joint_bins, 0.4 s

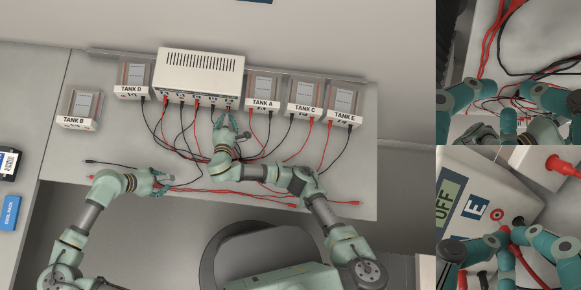R joints 54 1 -71 87 28 -125 -57, 641 -2 74, 86 -31 -41, -39 13 -91, 5, tips 0 -8 146, 12 4 147, -10 4 147. L joints 90 67 -102 103 143 -68 -109, 456 256 87, 2 -64 -76, 86 40 -32, 26, tips 0 21 146, 18 -10 147, -18 -10 147. Torso joints 306. Base. Camera 250 121 1242, 24 -5 -97, -22 -97 0

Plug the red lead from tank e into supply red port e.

128 127 128 127 128 129 128 0 128 128 128 128 128 128 128 128 128 128 128 128 128 128 128 128 46 128 128 128 128 128 128 128 128 128 128 128 128 128
